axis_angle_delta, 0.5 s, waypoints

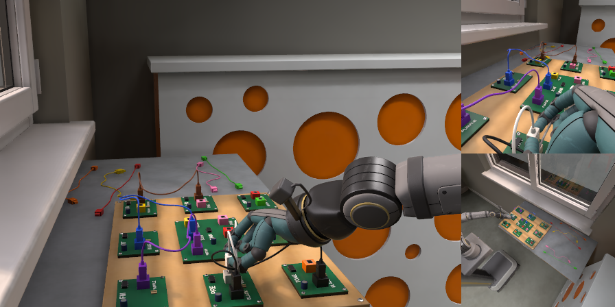R 566 -13 847, 69 -4 -72, 2 -100 7, 3, tips 15 27 91, 16 48 92, 6 37 53. Base. Camera 671 601 1133, -17 -96 -22, -98 18 -1

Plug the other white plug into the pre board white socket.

position: -0.1 0.0 -1.1; rotation: -0.72 0.09 0.69 4.4; gripper: 0.0; thumb: 0.3 2.1 -1.2; index: 0.4 -1.9 -1.4; middle: 0.0 0.0 -0.1
base: 0.0 0.0 0.0
